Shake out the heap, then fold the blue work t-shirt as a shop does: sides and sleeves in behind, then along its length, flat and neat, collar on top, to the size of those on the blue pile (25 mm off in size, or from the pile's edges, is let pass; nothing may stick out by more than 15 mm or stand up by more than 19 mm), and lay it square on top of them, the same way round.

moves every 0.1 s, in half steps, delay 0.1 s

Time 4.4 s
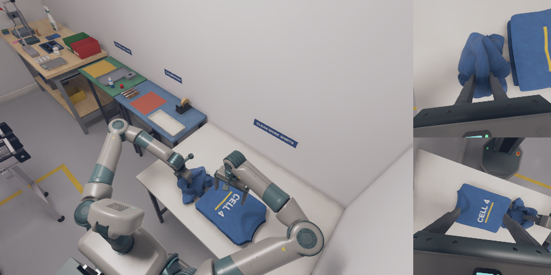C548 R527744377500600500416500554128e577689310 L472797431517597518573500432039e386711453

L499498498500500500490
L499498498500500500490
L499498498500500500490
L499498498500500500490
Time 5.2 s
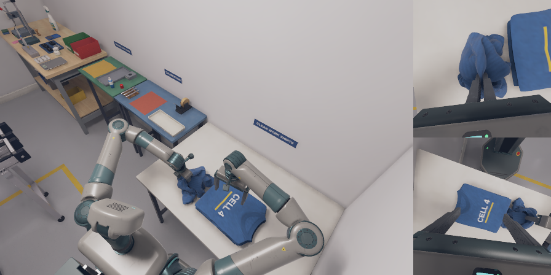C548 R527744377500600500416500554128e577689310 L472797431517597518573500432008e386711453

L499498498
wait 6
L498480501502500499500
L498458501503500496500e491472495
L497432504506500495500
L496412506506500495500
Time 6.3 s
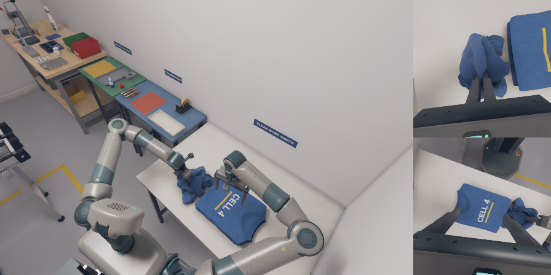C548 R527744377500600500416500554128e577689310 L472796431517597518573500432008e385709452

L496394506508500494500
L495380507507500492500
L495370509509500491500e466430481
L495364509509500491500e466426476
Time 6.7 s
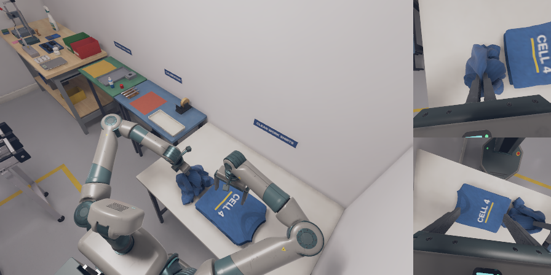C548 R527744377500600500416500554128e577689310 L472778432521595523573500432008e381699450

L495364509511500490500
L495364509512500488500
L495364512516502483500
L495362513520502481500e456446473
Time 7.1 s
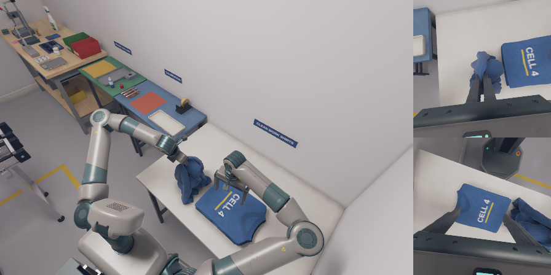C548 R527744376500600500416500554128e578689310 L471755434527592528573500432008e374687446

L495362512521502479500e455450471
L496360511521502479500e455452471
L496362511521504479500e456460473
L497360512523504478500
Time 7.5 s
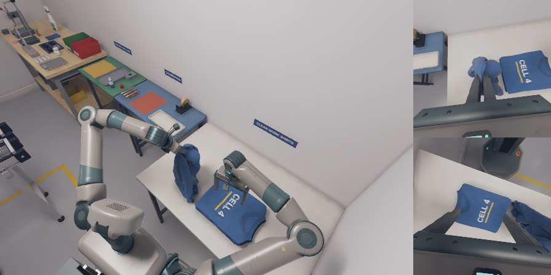C548 R527744377500600500416500554128e577689310 L471732437538584538572499431008e366678441

L495362513522504476500
L495360512522504476500
L493360512522502476500e464474476
L492360511523502478500e467472474
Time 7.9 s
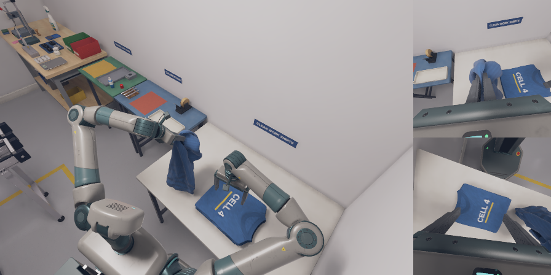C548 R527744377500600500416500554128e578689310 L470708439549573547570498429008e359673437

L492358511523504478500e470474475
L492358511523504478500e472480478
L492358511522504476500e475484481
L490360512522504476500e480484481
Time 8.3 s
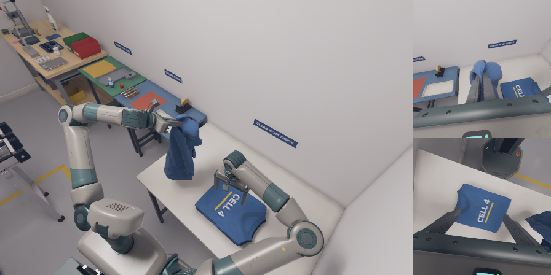C548 R527744377500600500416500554128e578689310 L469687441558561554569499428008e353668432

L490358512522504476500e482484482
L490358512522502476500e487484482
L489358510522502476500e490484485
L489358510522504476500e493486486
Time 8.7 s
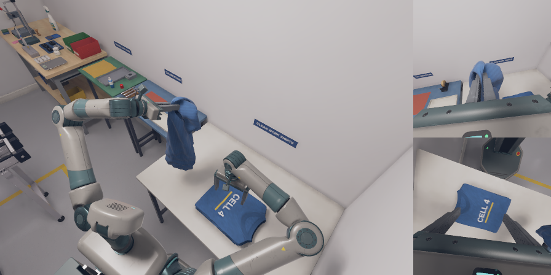C548 R527744377500600500416500554128e577689310 L468663444566546559567498426008e349665428

L489358510523504478500e496486487
L487360511523504478500e498486487
L487370509521502479500
L487384506517502480500
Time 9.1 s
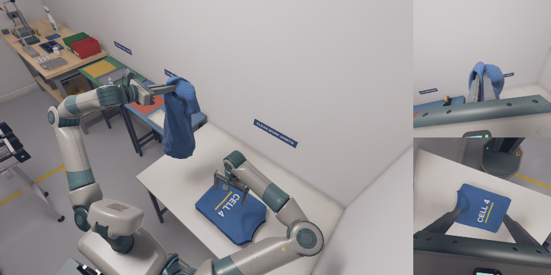C548 R527744377500600500416500554128e577689310 L466636446573528562565499424008e348662425

L489406505514502484500
L493426504512502488500
L494454501509500491500
hold
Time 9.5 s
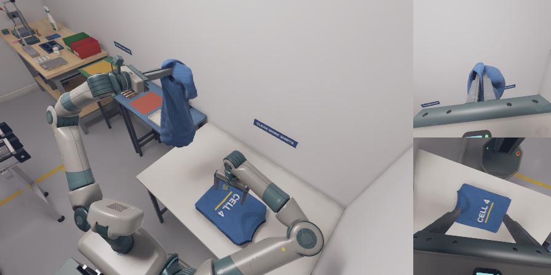C548 R527744377500600500416500554128e577689310 L464619448576515563564500423008e349660424

hold
hold
hold
hold
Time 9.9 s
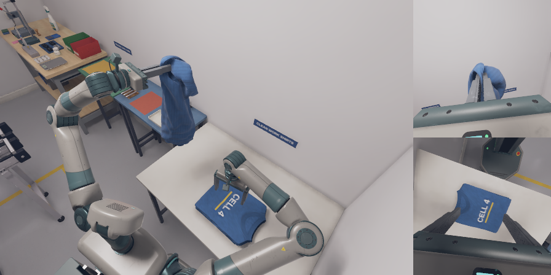C548 R527744377500600500416500554128e577689310 L464616448576512564564500423008e349660424

hold
hold
hold
hold
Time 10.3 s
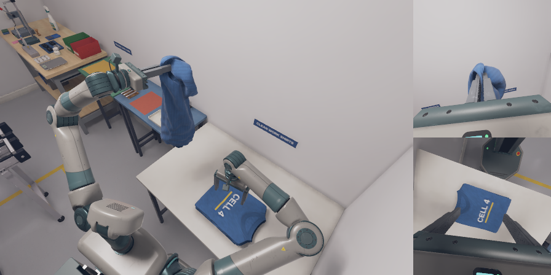C548 R527744377500600500416500554128e577689310 L464616448576512564564500424008e349660424

hold
hold
hold
hold
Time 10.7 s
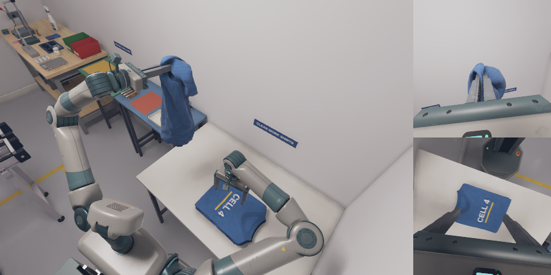C548 R527744377500600500416500554128e577689310 L464616448576512564564500424008e349660424

hold
hold
hold
hold
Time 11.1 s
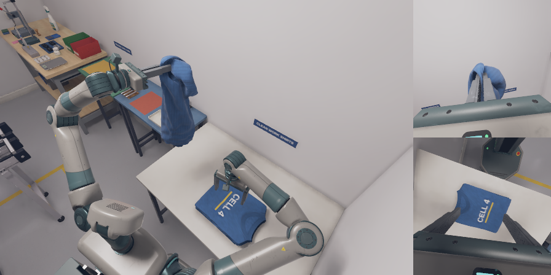C548 R527744377500600500416500554128e577689310 L464616448576512564564500424008e349660424

hold
hold
B500505496
B500517487
B501533475
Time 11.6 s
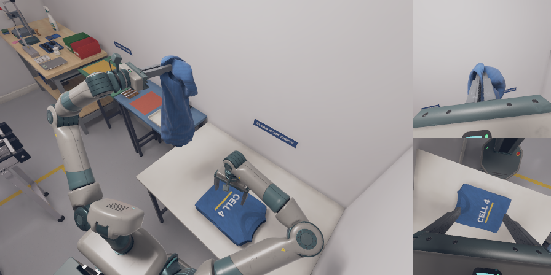C548 R527744376500600500417500555128e577689310 L465616448576512563564500423008e349660425

B501546466
B502552462
B502550464
B501541470
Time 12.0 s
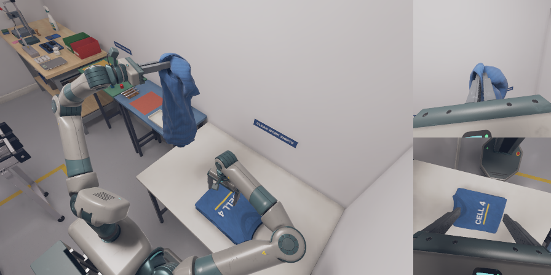C548 R517744377500600500423500563128e563689306 L462616455582512555556500417008e346660441

B500526479
B500510491
hold
hold
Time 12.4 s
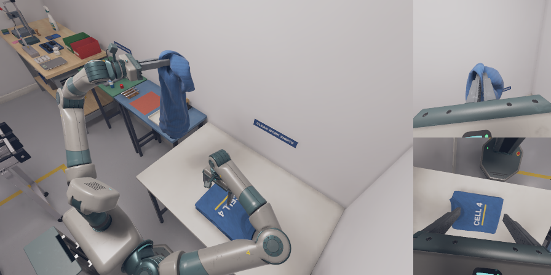C548 R513744378500600500426500567128e553689303 L462616458585512551551500414008e346660453

hold
hold
hold
hold
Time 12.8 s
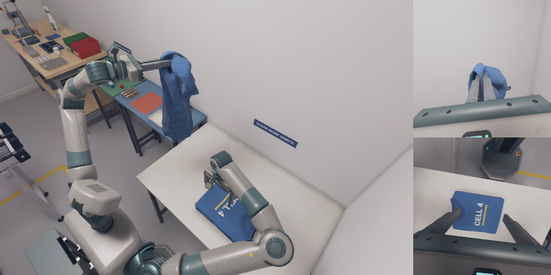C548 R514744377500600500426500567128e553689303 L463616458585512551552500414008e345660452

hold
hold
hold
hold
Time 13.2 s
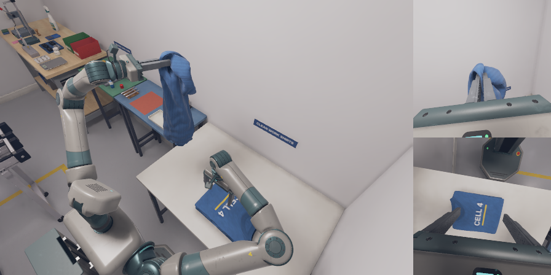C548 R513744377500600500426500567128e553689303 L463616458585512551551500414008e345660452

hold
hold
hold
hold
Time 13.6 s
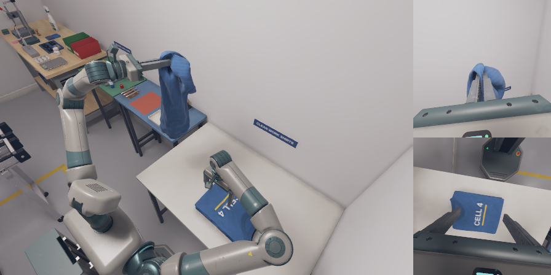C548 R513744377500600500426500567128e553689303 L463616458585512551551500414008e345660452

hold
hold
hold
hold
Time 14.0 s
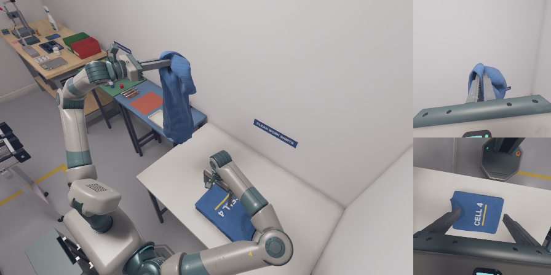C548 R513744377500600500426500567128e553689303 L463616458585512551551500414008e345660452

hold
hold
hold
hold
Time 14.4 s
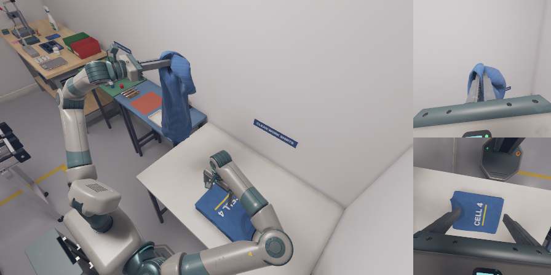C548 R513744377500600500426500567128e553689303 L463616458585512551551500414008e345660452

hold
hold
hold
hold
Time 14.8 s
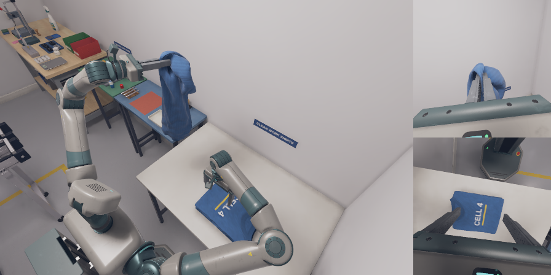C548 R513744377500600500426500567128e553689303 L463616458585512551551500414008e345660452

hold
hold
hold
hold
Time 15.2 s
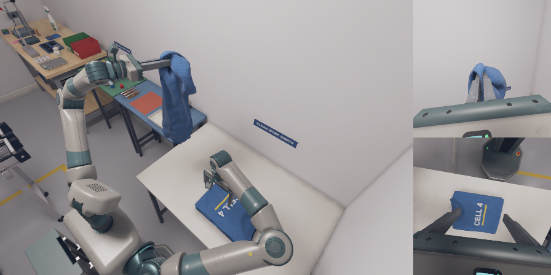C548 R513744377500600500426500567128e553689303 L463616458585512551551500414008e345660452

hold
hold
hold
hold
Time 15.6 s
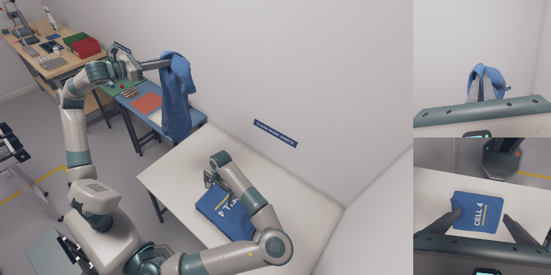C548 R513744377500600500426500567128e553689303 L463616458585512551551500414008e345660452

hold
hold
hold
hold
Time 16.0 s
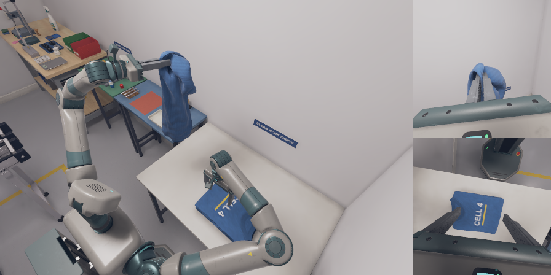C548 R513744377500600500426500567128e553689303 L463616458585512551551500414008e345660452

hold
hold
hold
hold
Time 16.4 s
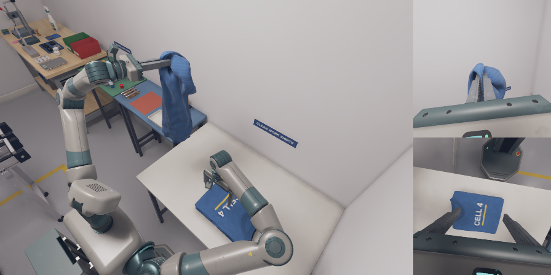C548 R513744377500600500426500567128e553689303 L463616458585512551551500414008e345660452

R502490504505496497500
R504480509511494495495
R511468517517490489500
R513460522521486488495
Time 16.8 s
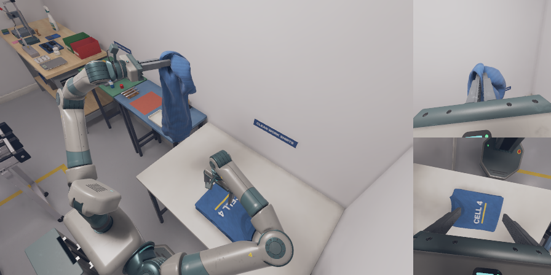C548 R514742379502600503424499565123e553689303 L463616458585512551551500414008e345660452

R516450528526482485500
R516444532530480483496
R516440532533478481500
R516440532535478481496e498492470
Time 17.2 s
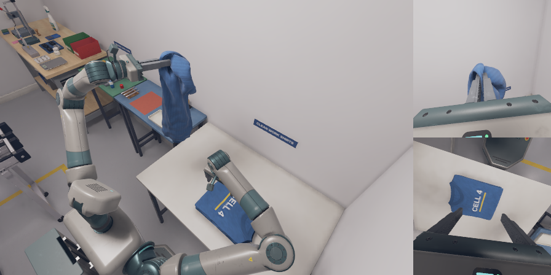C548 R517734384509598519418496557116e552687300 L463616458585512551551500414008e345660452

R516440532535478481500e499496467
R513442531533478481496e500500469
R512442530533478481500e503508470
R510442529533478481497e504510467
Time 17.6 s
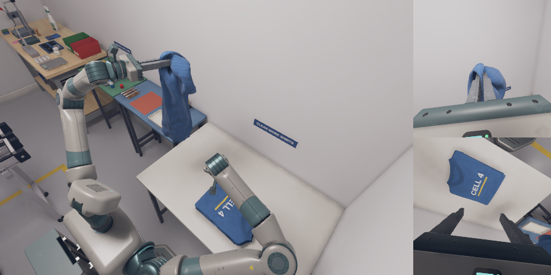C548 R520724390516590540410496544108e552686294 L463616458585512551551500414008e345660452

R509444527533478481500e506514466
R508444525533478481496e505514464
R504446522532476484500
R502450521532476489500
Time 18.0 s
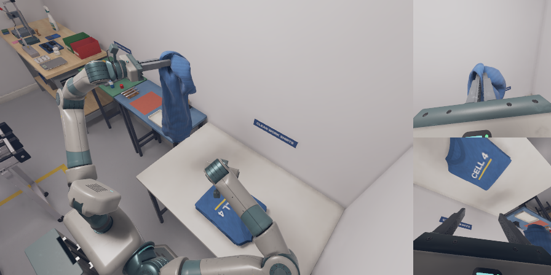C548 R521715395518579559405498531101e553687288 L463616458585512551551500414008e345660452

R500464513522482494500
hold
hold
hold
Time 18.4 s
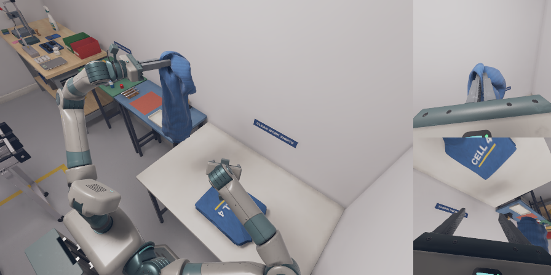C548 R522709397514571569402499522101e554691283 L463616457585512551551500414008e345660452

hold
hold
hold
hold
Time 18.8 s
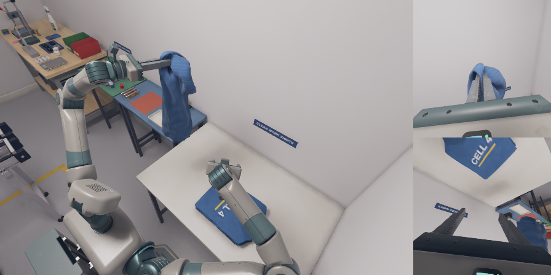C548 R522709397514570569402499522101e554691283 L463616458585512551551500414008e345660452

R496498497
hold
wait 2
R497496499503498501497
R495482504510488502500
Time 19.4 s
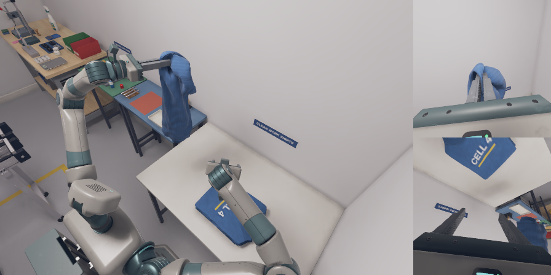C548 R521709397514570569402499522101e554691283 L463616458585512551551500414008e345660452

R495468512519478502496
R496456515526470503500
R494452516529468504497
R494450514530468503500
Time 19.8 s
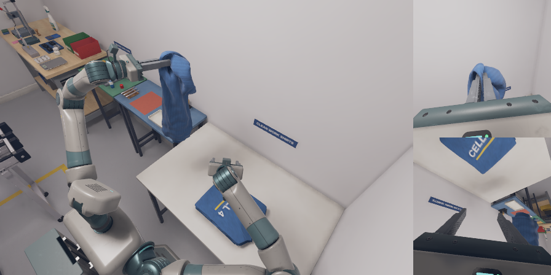C548 R521705399506564576401496511094e555695280 L463616458585512551551500414008e345660452

R492450515530468503497
R491450513530466503500
R489452514529466504496
R490452512529466504500
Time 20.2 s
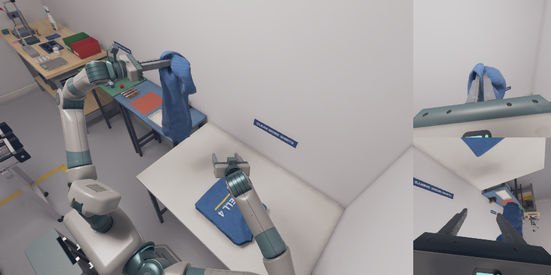C548 R520697402489550586401494491088e557703275 L463616458585512551551500414008e345660452

R487456511529468504497e511552508
R481462511523474502500e517570543
R482472509518480500500e520594573
R491480504512486501500e519614593
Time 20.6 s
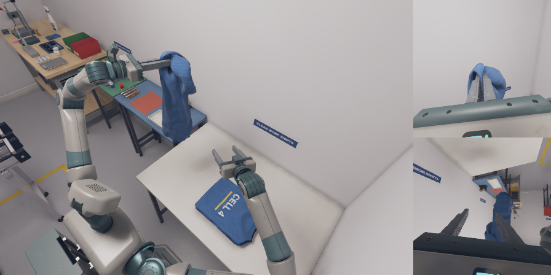C548 R518690404471536589404495471081e558711276 L463616457585512551551500414008e345660452

R487482504511488499500e510626629 Le504502500
R486480503510488497500e495636667
R497484499510490502497e473644696
R509492496509494505500e448638708
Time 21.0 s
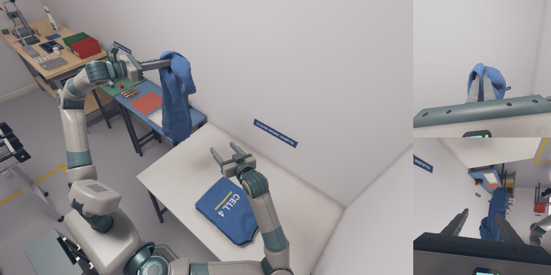C548 R515686405463530588407498462081e561731296 L463616458585512551552500414008e345660452

R512500497505498506500e441602680
Re455556618
hold
hold
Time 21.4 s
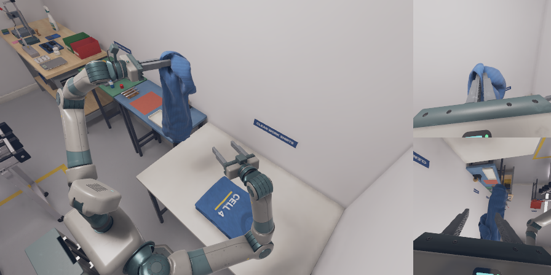C548 R517686405460525588409497459078e552750326 L463617458585512551552500414008e345660452

hold
R499498498500500500500
hold
hold
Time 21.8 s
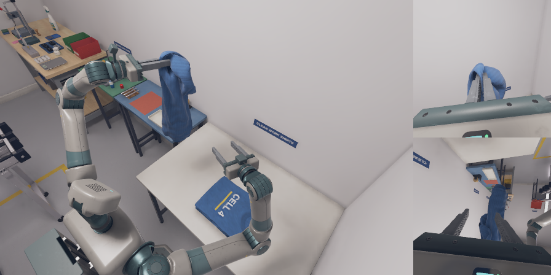C548 R517686404460526588408497460078e551750328 L463616457585512551551500414008e345660452

hold
R496496497
hold
R496496497
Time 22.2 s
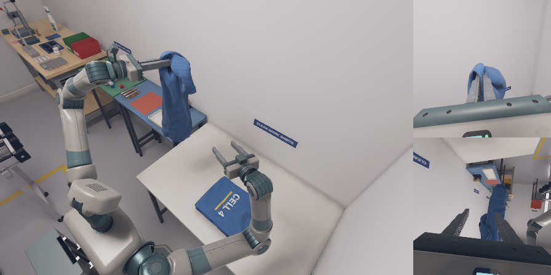C548 R517686405460526588409497460078e551750328 L463616458585512551551500414008e345660452

hold
hold
hold
hold
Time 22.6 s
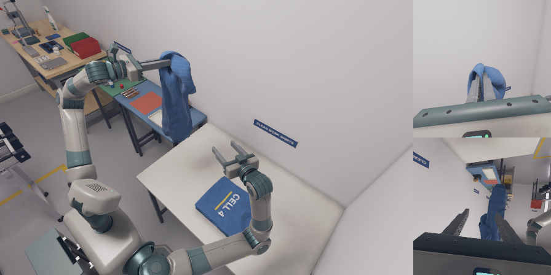C548 R517685405460526588409497460078e551750328 L463616458585512551551500414008e345660452

hold
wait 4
R499500498497500504500 L497498495500502500500
R497504499494500510497 L499498494500504500500
R497506499490500516500 L498498492500506500500
